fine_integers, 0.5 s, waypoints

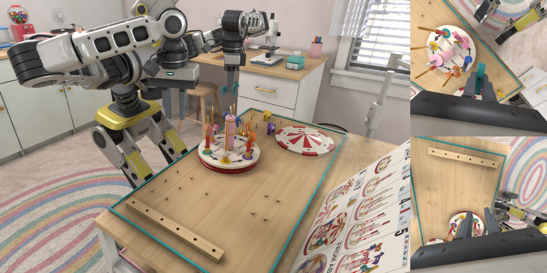R 385 -270 240, 0 0 -100, -93 -38 0, 26. L 362 43 210, -1 0 -100, -52 86 1, 14. Base. Camera 793 -739 527, -49 72 -50, 83 56 0
38503,-26982,24004,26047,-17477,13,2625,36179,4322,21018,8416,-30216,-100,1381,0,0,0

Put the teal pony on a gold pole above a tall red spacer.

38500,-26964,24026,26054,-17481,10,2625,36619,-3927,22229,-747,-31370,-104,844,-1,2,3
